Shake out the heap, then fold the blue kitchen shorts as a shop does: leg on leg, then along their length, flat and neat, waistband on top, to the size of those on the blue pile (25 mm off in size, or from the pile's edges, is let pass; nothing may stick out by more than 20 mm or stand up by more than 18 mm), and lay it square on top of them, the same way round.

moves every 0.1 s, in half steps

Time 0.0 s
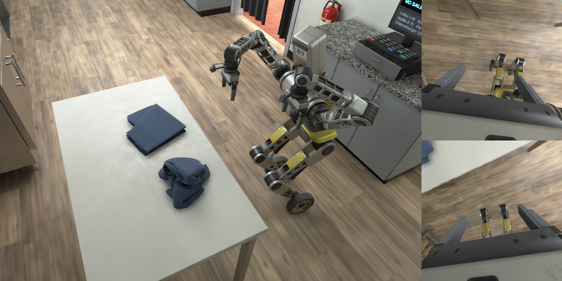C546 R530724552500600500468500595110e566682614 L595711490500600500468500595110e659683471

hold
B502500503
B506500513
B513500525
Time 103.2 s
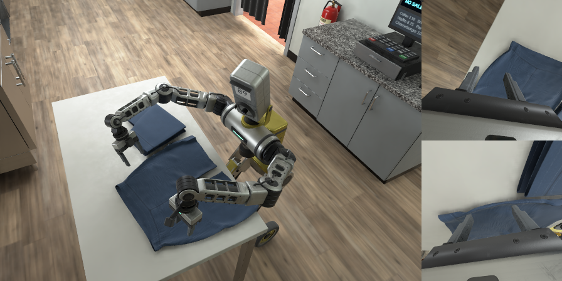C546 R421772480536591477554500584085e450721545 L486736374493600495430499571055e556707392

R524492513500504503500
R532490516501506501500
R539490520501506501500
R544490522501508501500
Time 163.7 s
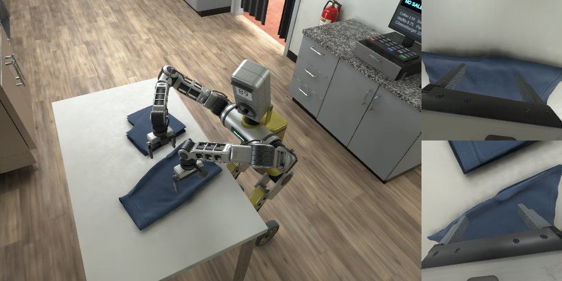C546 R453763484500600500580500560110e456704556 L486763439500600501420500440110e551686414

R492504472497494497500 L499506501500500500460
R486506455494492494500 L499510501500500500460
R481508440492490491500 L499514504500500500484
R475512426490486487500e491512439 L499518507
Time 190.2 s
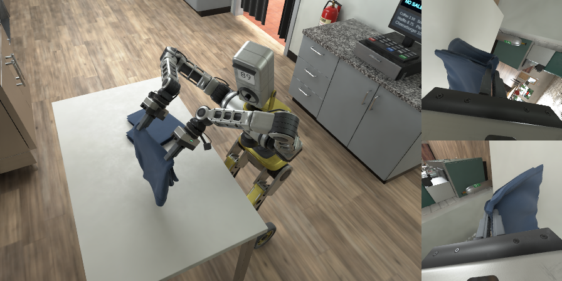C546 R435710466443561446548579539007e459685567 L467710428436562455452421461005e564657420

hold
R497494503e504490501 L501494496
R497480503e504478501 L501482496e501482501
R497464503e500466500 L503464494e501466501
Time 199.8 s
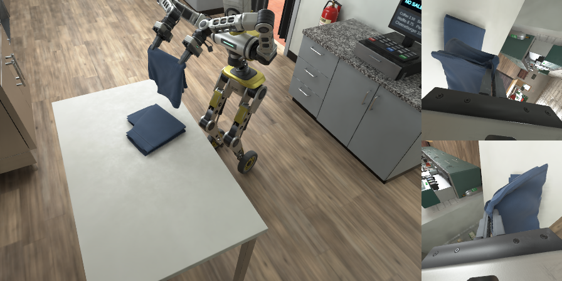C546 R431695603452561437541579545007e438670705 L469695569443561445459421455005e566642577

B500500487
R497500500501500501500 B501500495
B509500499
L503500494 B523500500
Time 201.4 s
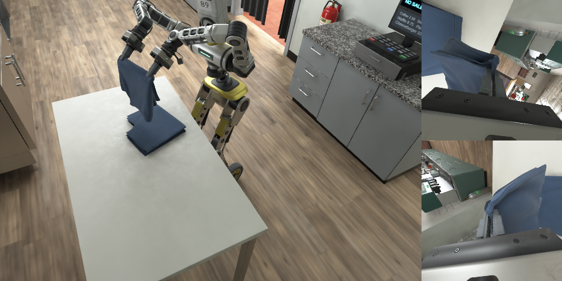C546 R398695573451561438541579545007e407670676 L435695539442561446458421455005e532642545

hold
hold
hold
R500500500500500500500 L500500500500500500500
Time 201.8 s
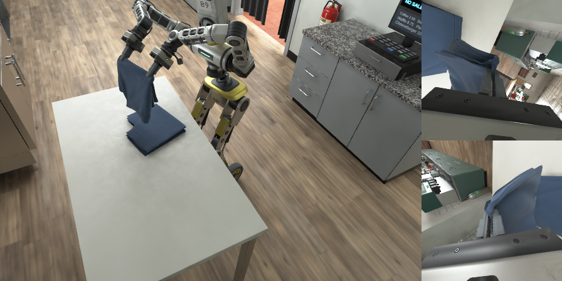C546 R398695573451561438541579545007e407670676 L435695539442561446458421455005e532642545

hold
hold
hold
hold
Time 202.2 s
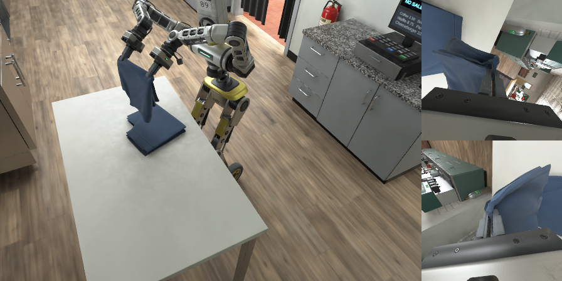C546 R398695573451561438541579545007e407670676 L435695539442561446458421455005e532642545

hold
hold
hold
hold
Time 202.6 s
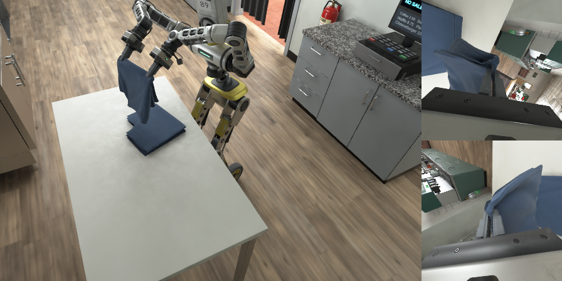C546 R398695573451561438541579545007e407670676 L435695539442561447458421455005e532642545

hold
hold
hold
hold
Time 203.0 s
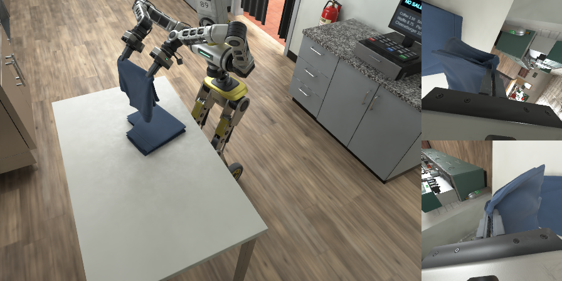C546 R398695573451561438541579545007e407670676 L435695539442561447458421455005e532642545

hold
hold
hold
hold
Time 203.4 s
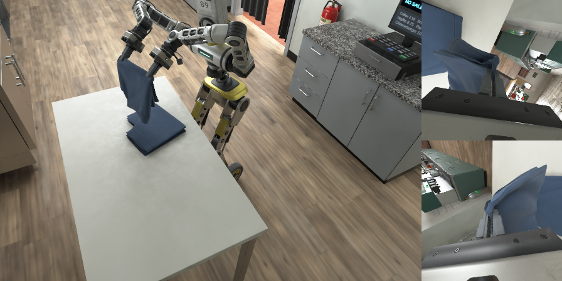C546 R398695573451561438541579545007e407670676 L435695539442561447458421455005e532642545

hold
hold
hold
hold
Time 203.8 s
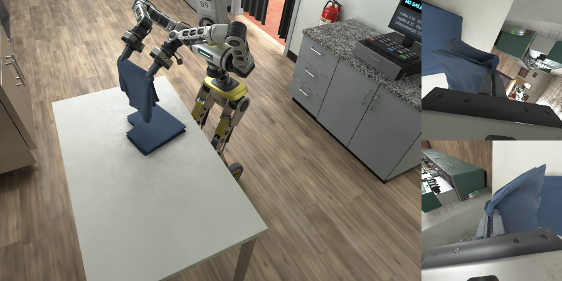C546 R398695573451561438541579545007e407670676 L435695539442561447458421455005e532642545

hold
hold
hold
hold
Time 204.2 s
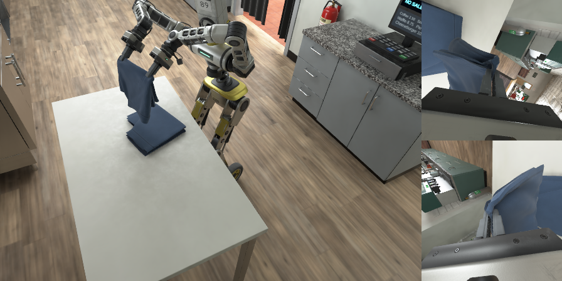C546 R398695573451561438541579545007e407670676 L435695539442561447458421455005e532642545

hold
hold
hold
R497500494 L500500492
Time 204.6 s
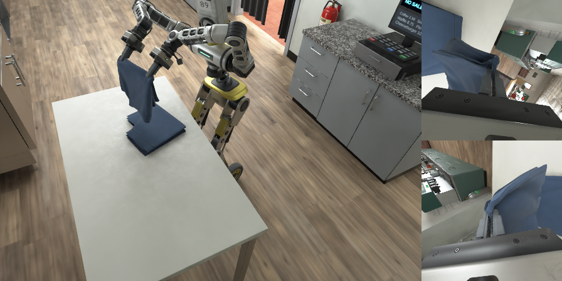C546 R398695573451561438541579545007e407670676 L435695539442561447458421455005e532642545

R497500486 L497500483
R495500474 L495500472
R492500466 L493502462
R488502456499502501500 L489502452
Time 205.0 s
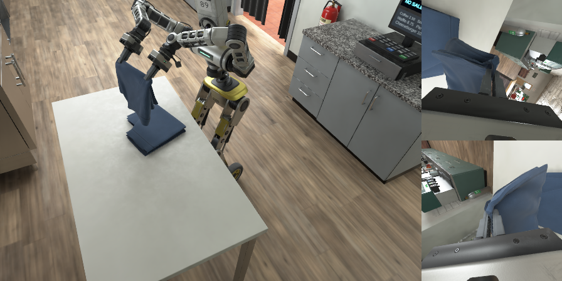C546 R396695566451561438542579545007e407668671 L433695532442561447458421455005e532644542

R486502449 L487502443499500501500
R485504445499502501500 L487504440
R485504445 L484506440497502500500
R484506446499502501500 L484506440e495516483
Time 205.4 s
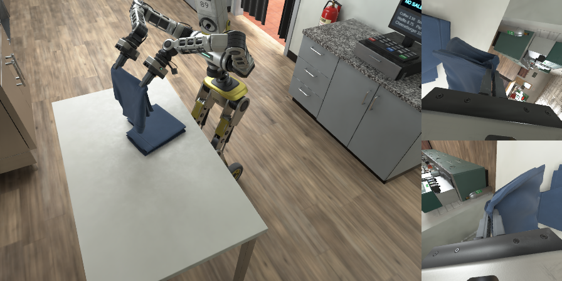C546 R393696554450561438542579544007e407667660 L429696520441561447458421456005e532648537

R482506447 L484508443
R482508450499502501500e506496455 L485508448497500503500
R482508453 L484508449e490526476
R482508456500502503500 L482508450e488534470
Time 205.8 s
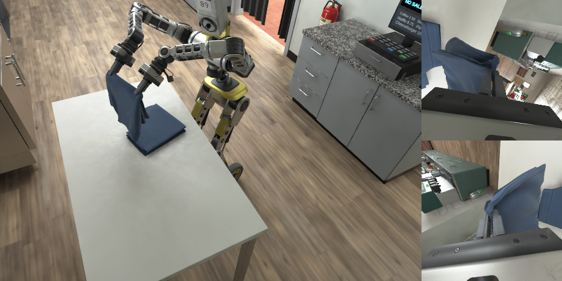C546 R390698543449560439542580544007e408667650 L426698509440560446459420456005e530652532

R481508457 L482508453497500500500e488530476
R481508460497502503500 L481508457
R479510464 L481508460
R478510466 L479510462497502500500
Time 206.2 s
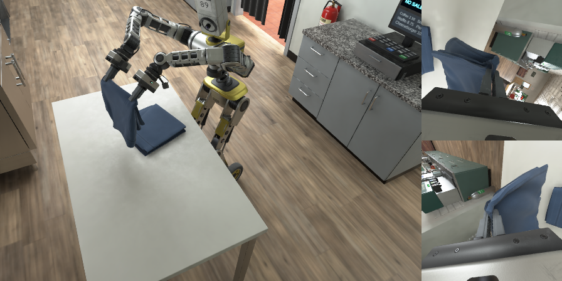C546 R385701535448559439541581543007e409669642 L421700500440559446459420457005e526658528

R476510467499502501500 L478510466
R475510469 L478510466499500501500
R472512471 L474510467
R471512470499500501500 L471512467
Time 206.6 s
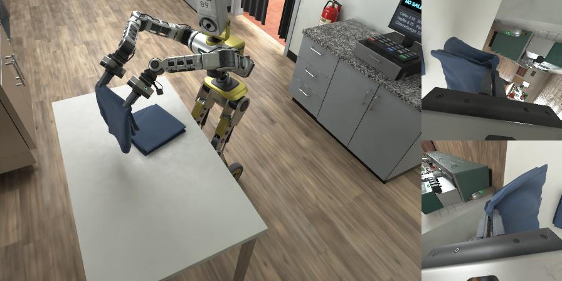C546 R380703528447559439541581542007e410672635 L416703493440559447459419457005e521662527

R468514470 L471514467497500500500
R469516471 L472516469
R472516474 L473516470
R473516478 L476518476497500503500
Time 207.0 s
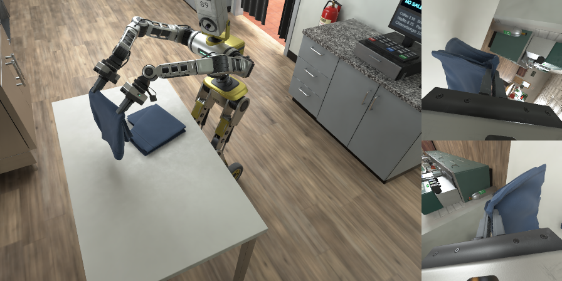C546 R374707522447558438541581542007e411676628 L409707487439559446459419458005e515668527

R476518481499500501500 L479518479
R482520487 L485518484
R487522493 L490520490
R494522497499502501500 L497522494
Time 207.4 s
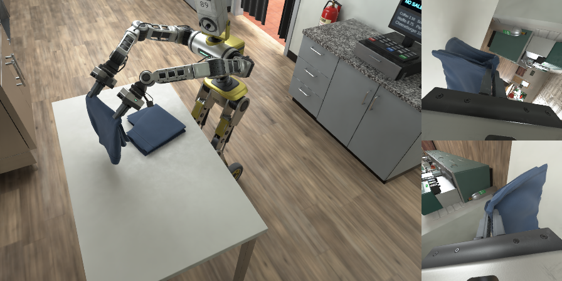C546 R371712519447558438541581541007e412680624 L406712484439558446460418458005e511673527

R499526501 L501526499
R500530503 L503528500
R501532504 L503532500e502516490
R501532504 L504534501e502518490
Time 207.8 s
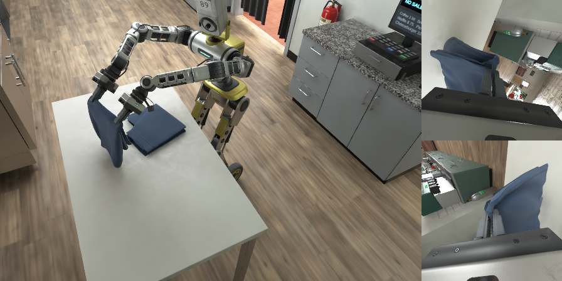C546 R371718519447558438541582541007e411682625 L407719484439558446460418459005e511675525

R501534504 L506534503
R503534509 L507532504
R506532509e496502504 L508534506
R507534510 L510536507e506516489
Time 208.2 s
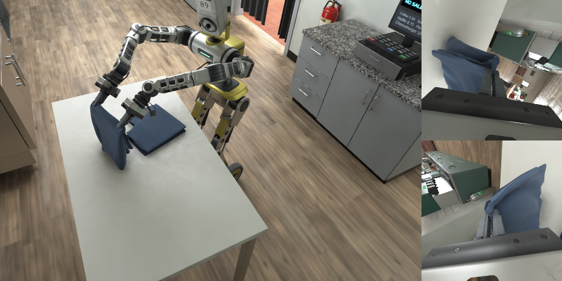C546 R372726520447557438540582541007e409685626 L408726486439557446460418459005e511677524

R510536513 L513536510e510520485
R513536516 L515534513e513518485
R514530517 L517530514
R515526519 L517524514
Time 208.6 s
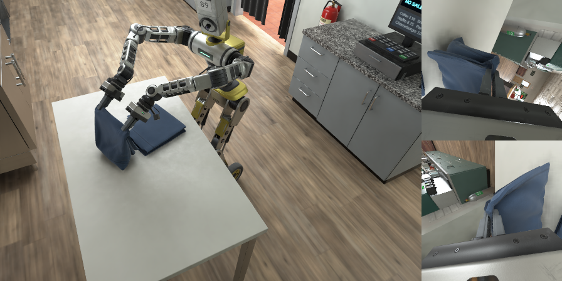C546 R375733523447557438540582541007e408686628 L411733489439557446460418459005e514681521

R517522520 L518520516
R518516524 L522518520
R521514524503500500500 L525516523500500497500
R522510526 L525512523
